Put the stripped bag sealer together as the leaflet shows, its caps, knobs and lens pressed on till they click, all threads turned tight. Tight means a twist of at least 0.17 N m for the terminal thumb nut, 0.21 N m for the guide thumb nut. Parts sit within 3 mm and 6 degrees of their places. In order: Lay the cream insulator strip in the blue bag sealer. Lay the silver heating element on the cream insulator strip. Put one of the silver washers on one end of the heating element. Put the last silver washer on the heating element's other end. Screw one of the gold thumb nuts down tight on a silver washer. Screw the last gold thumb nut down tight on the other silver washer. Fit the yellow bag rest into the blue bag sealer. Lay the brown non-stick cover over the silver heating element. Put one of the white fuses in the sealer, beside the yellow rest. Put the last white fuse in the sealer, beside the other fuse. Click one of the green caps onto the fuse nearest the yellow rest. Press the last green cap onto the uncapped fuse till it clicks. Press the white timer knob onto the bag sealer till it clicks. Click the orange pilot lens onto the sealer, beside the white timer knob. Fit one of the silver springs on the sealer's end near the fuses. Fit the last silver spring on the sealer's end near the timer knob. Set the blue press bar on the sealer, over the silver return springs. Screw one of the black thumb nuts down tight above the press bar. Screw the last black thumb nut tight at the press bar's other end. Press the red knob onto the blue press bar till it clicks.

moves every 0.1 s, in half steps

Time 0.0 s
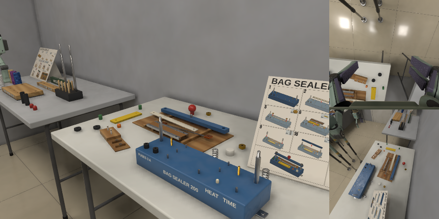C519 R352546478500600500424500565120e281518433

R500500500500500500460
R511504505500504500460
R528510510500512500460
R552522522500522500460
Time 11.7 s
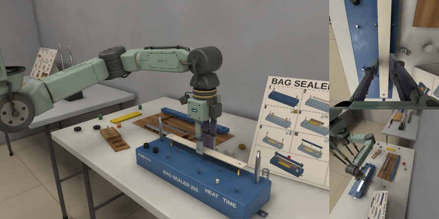C519 R523589420500600500573500568025e455535478

R500522500
R500528500
R500528500
R500524500
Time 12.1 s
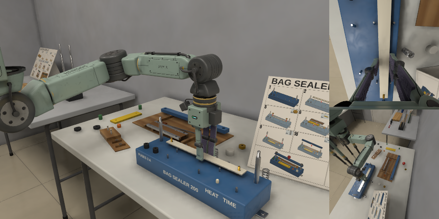C519 R523594420500600500573500568025e455538479

R500514500
R500506500
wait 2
R500496500e498492500
R500486500e498486498
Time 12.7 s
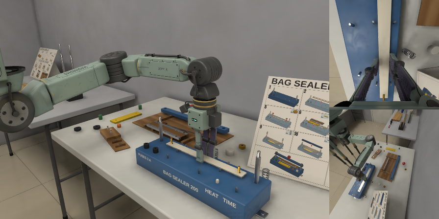C519 R523595420500600500573500568025e455539479

R500470500e499480496
R500460500
R500464498
R500472500
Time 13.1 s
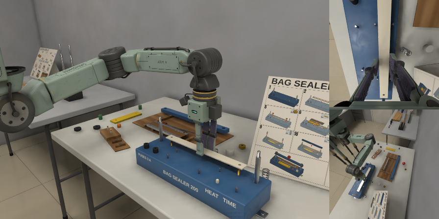C519 R523589420500600500573500568025e455535478

R500484500
hold
hold
hold
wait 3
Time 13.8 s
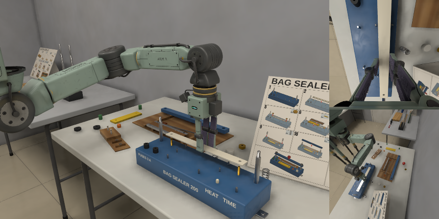C519 R523587420500600500573500568025e455534478

R500508500
R500516500
R500520500
R500520500
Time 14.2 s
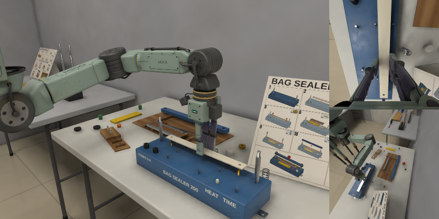C519 R523590420500600500573500568025e455536478

R498522500
R498526500e500506502
R500528500
R500524500
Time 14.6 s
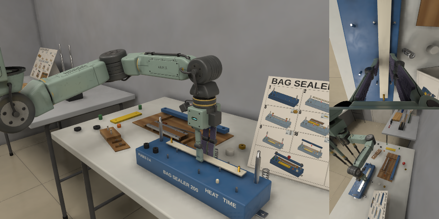C519 R523595420500600500573500568025e455538479

hold
R500506500
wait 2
R500496500
R500486500
R500470500
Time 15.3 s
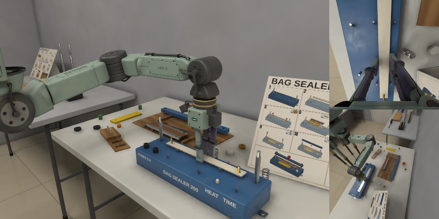C519 R523595420500600500573500568025e455538479

R500462500
R500464500
R500472498
R500484500
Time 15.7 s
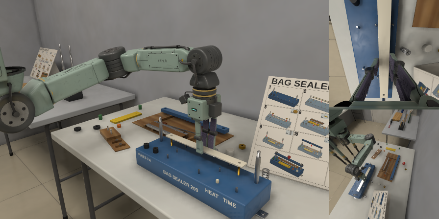C519 R523588420500600500573500568025e455535478

R500494500
hold
hold
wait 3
R500508500e500498500
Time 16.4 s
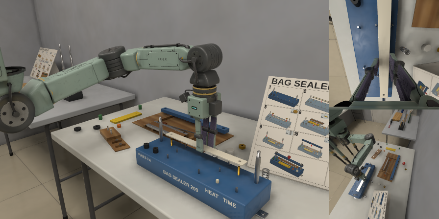C519 R523587420500600500573500568025e455535478

R500516500e500498500
R500520500
R500520500
R500522500
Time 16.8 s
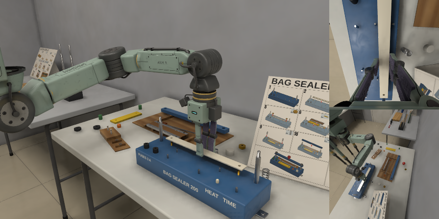C519 R523590420500600500573500568025e455535479

R500528500
R500526500
R500524500
R500514500
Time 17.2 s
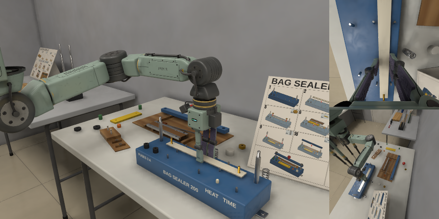C519 R523595420500600500573500568025e455538479

hold
hold
R500504500500500500510
R500498500500500500506
R499484506
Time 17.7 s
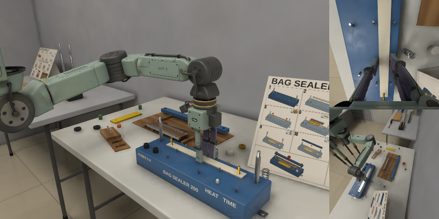C519 R523595420500600500573500568031e455538479

R498468518500500500490
R495464550500500500481e472480523
R490472582e457486538
R487484604e449492544
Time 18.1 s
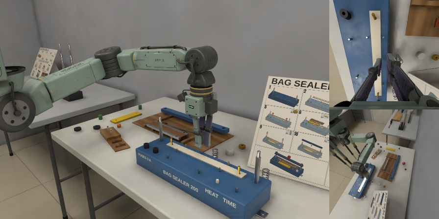C519 R522589432500600500573500568012e450535483

R486492608
R488494608
R489496604
R489496606e454500531
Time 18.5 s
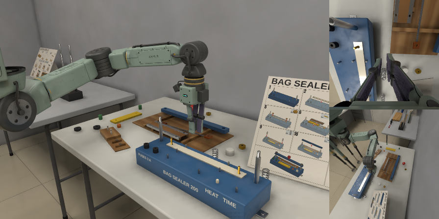C519 R520588454500600500573500568012e440537492

R487496606e455496527
R486496608e460500524
R489496606e463502520
R489496606
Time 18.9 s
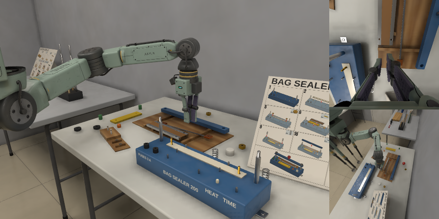C519 R517587476500600499573500568012e431537497

R489498604
R487502606
R488508600e481506510
R492518572e486506507
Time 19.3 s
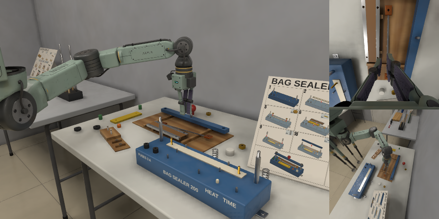C519 R515588497500600499573501568012e426539500

R495526542
R498522516
hold
hold
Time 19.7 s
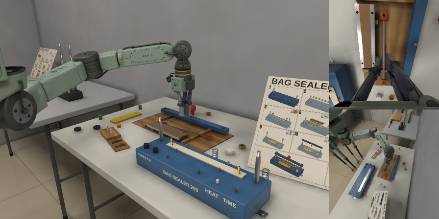C519 R515591500500600500573500568012e425540501

hold
hold
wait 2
R500520500498500498503
R500544500497500497503
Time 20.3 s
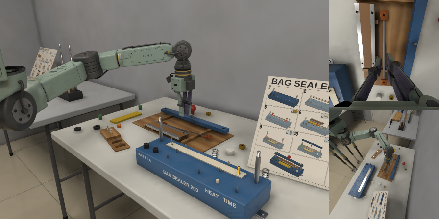C519 R515592500501600500573500568013e425541501

R500568500495500497500
R500576500495500495496e490544510
R500566500e488534508
R500540500498500498500e495516503
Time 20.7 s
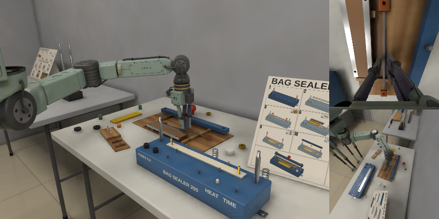C519 R515606500503600497573500568011e422549503

R500520498
hold
hold
R500500500500500500489
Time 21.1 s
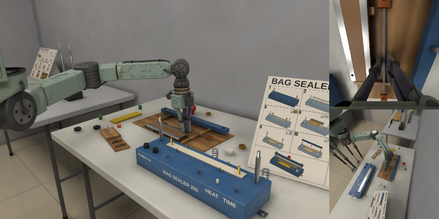C519 R515609500504600496573500568011e422550503

R500500500
hold
hold
hold
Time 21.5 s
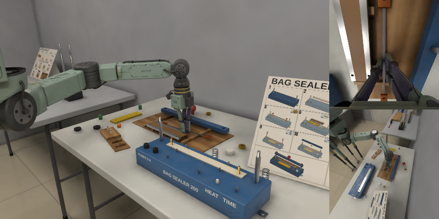C519 R515609500503600496573500568005e422550503

hold
hold
hold
R500478498502500502500
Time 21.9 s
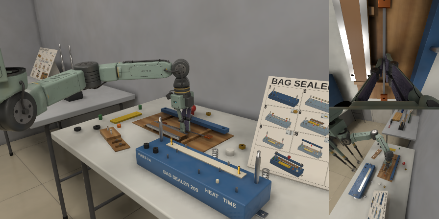C519 R515608500503600496573500568005e422550503

R502456492503500503500
R509436469505500505500
R515430440505500505500
R523442413e540460478
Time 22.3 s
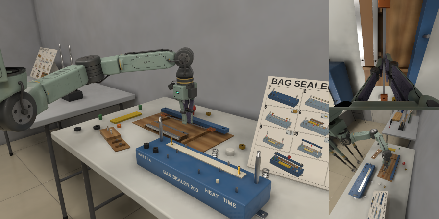C519 R517596492501600500573500568005e426544501

R527462397e542470477
R528476393e544482475
R528480392500500500500e547486472
R529480390e552486467
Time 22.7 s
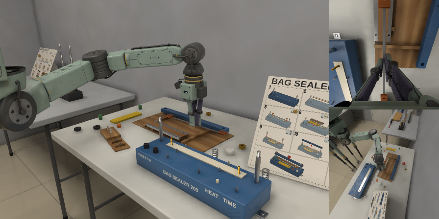C519 R522590470500600500573500568005e435539496

R527480389e553486463
R523480388e549486462
R519478387e550488460
R511478388e546482459
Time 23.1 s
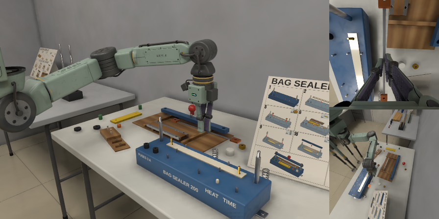C519 R527586446500600500573500568005e445536488

R500480387
R483484394
R471492401
R474508431e513498487
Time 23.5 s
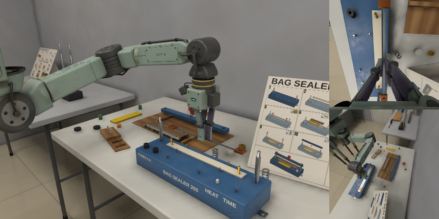C519 R523583425501600501573499568005e452534481

R484522460e510504492
R494520482e505506497
hold
hold
hold
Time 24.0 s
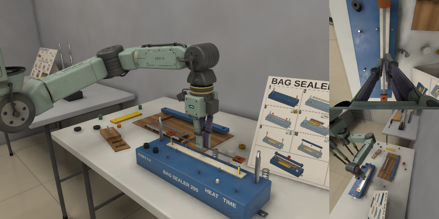C519 R521586422500600500573500568005e453534480

hold
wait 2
R500512500
R502522500
R502526500
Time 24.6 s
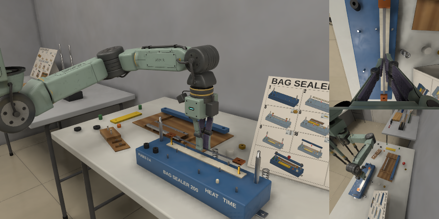C519 R522589422500600500573500568005e453535480

R500524500
R498526500
R500528500
hold
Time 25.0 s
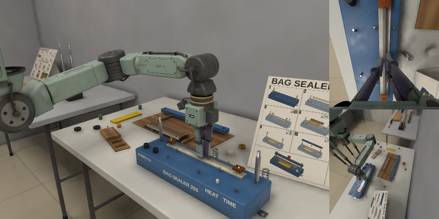C519 R522594422500600500573500568005e453539481

R500506500
hold
hold
R500500500500500500510
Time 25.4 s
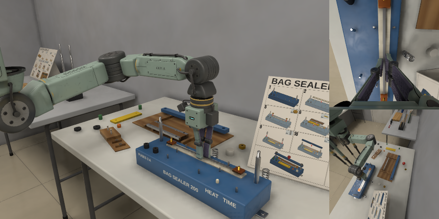C519 R522595422500600500573500568005e453539481

R500500500500500500505
hold
hold
R498492502
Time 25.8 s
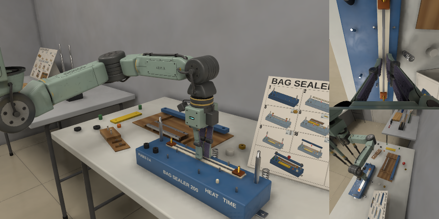C519 R522595422500600500573500568011e453539481

R493474503500498500500e494478501
R472458508500490500516
R437456515500476500500
R409470523500466500500
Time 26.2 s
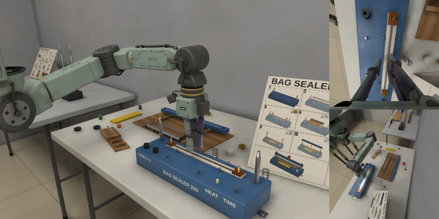C519 R513587424501600500565499576019e449534484

R398486526500462502500e425480553
R393496528500460502500e419480550
R393498530500460502500e413484548
R397500532500460502500e408488547
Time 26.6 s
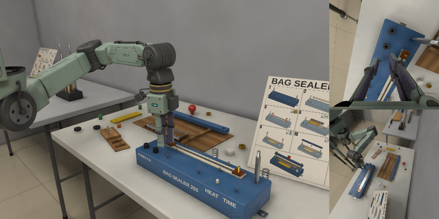C519 R492586430501600500542499591027e432530495

R401500539500460502500e405490540
R408500547500460502500e400492535
R414498557500458502500e392498533
R420498564500458502500e388498526
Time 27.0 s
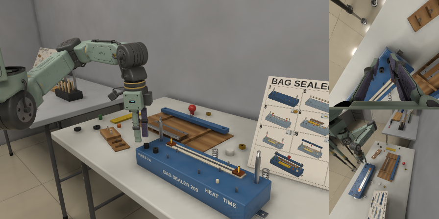C519 R473586440501600500514500599027e411529503

R427500572500460502500e385504520
R436500578500460502500e384506513
R442500585500460502500e386510505
R446500595500460502500e388512498
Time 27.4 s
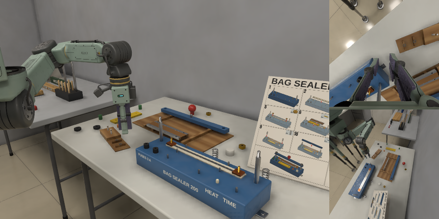C519 R460586457501600500486500599027e387530506

R449500599500460502500e393512491
R451502600500460502500e401512486
R454506596502462500500e412512482
R459516585502466500500e428516484
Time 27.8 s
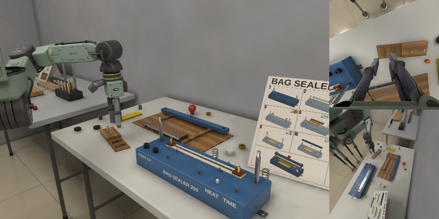C519 R450586477500600500459501591027e366533504

R473526557502478500500e455516490
R488526528502490502500
R496516509502496500500
hold
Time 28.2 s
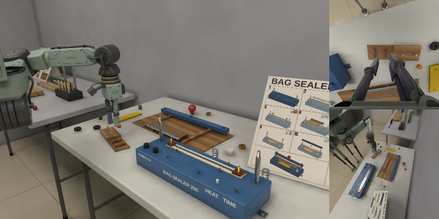C519 R448591483500600500452500588027e360536502

R500500498500500500500
hold
hold
hold
hold
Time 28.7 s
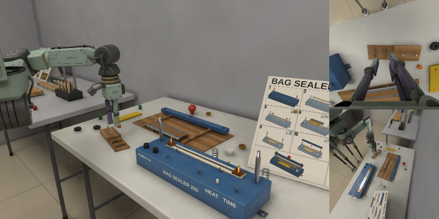C519 R448591482500600500452500588027e360536502

R500520500
R500544500
R500568500
R498576500e497536505
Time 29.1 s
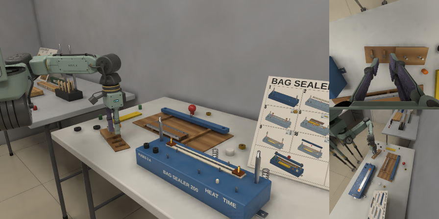C519 R448601482500600500452500588027e360540503

R498562500e495524503
R500540500
R500520500
hold
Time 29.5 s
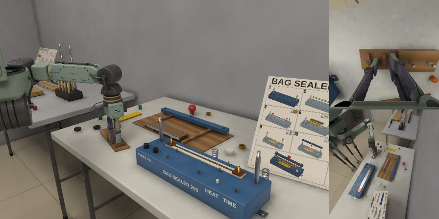C519 R448608482500600500452500588027e360544504

hold
R500500500500500500473
hold
hold
hold
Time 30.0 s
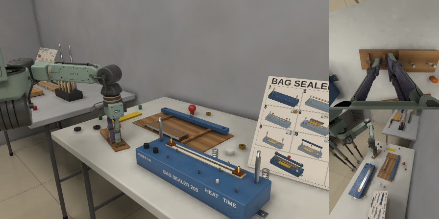C519 R448608482500600500452500588018e360544504

hold
hold
hold
hold
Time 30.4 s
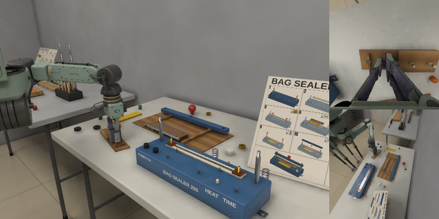C519 R448608482500600500452500588009e360544504

hold
hold
R503484495
R507466487
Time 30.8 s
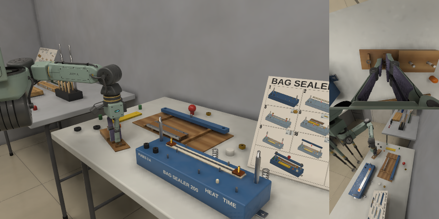C519 R448607482500600500452500588008e360544504

R520450464
R536448440
R546452424e577458513
R547458418e586458509
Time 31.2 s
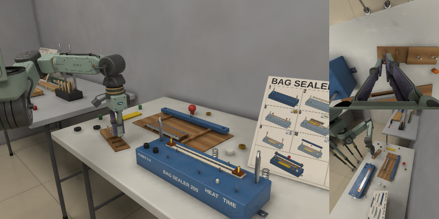C519 R454597471500600500452500588008e371537506

R550460415e591460506
R550462415498498500500
R553462420
R556462422
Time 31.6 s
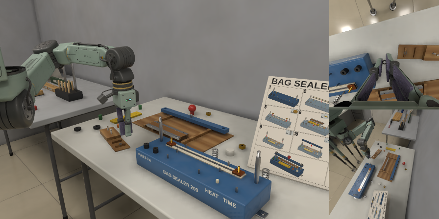C519 R464589454500600500452500587008e390529506

R566460426e601460479
R571460438500498498500
R581460457e597492477
R589464477e592518482
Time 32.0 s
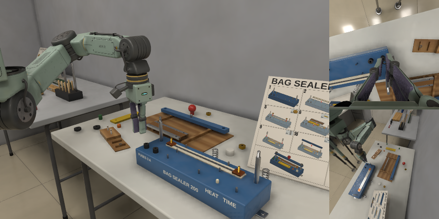C519 R479580441500600501451499587008e411523501

R596474503498500500500
R592488520
R574514525
R553540520
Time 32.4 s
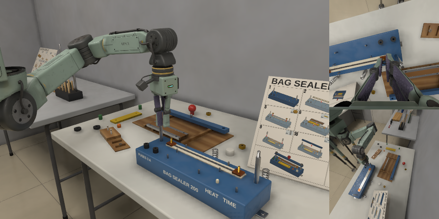C519 R497578443499600499451500587008e425527497

R528550512
R511544507
R502524502
hold
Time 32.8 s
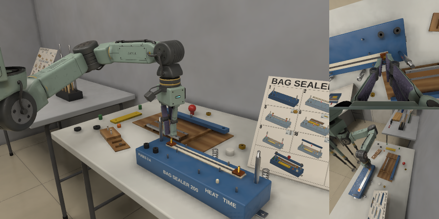C519 R501586444500600500451500587008e428531497

hold
hold
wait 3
R498512500e498496500
R498520500
